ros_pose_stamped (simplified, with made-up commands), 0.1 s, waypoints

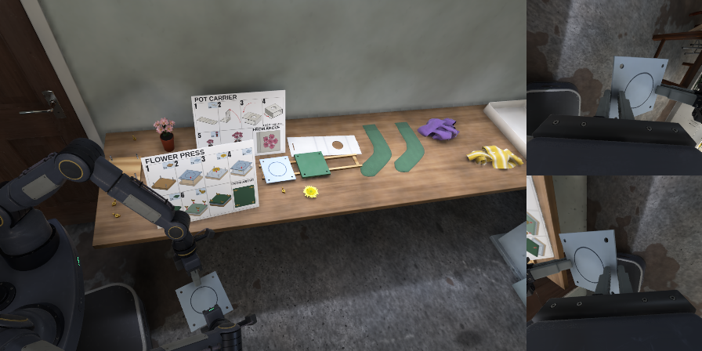R 538 -288 115, -6 48 -87, 9 -87 -49, 13. L 526 -153 116, 5 -48 -88, 10 -87 48, 13. Base. Camera 502 -534 1172, 30 53 -79, 92 -39 9
right_pose: {position: {x: 0.5384, y: -0.2884, z: 0.1153}, orientation: {x: -0.967, y: -0.048, z: 0.016, w: 0.250}}
right_gripper: {position: 0.0129}
left_pose: {position: {x: 0.5264, y: -0.1530, z: 0.1160}, orientation: {x: 0.967, y: 0.053, z: 0.011, w: 0.249}}
left_gripper: {position: 0.0134}
base: {forward: 0.0000, left: 0.0000, turn_left: 0.000}

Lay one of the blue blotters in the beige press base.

right_pose: {position: {x: 0.5349, y: -0.2833, z: 0.1171}, orientation: {x: -0.966, y: -0.050, z: 0.017, w: 0.252}}
right_gripper: {position: 0.0106}
left_pose: {position: {x: 0.5229, y: -0.1480, z: 0.1180}, orientation: {x: 0.968, y: 0.055, z: 0.011, w: 0.246}}
left_gripper: {position: 0.0111}
base: {forward: -0.0006, left: 0.0007, turn_left: -0.001}
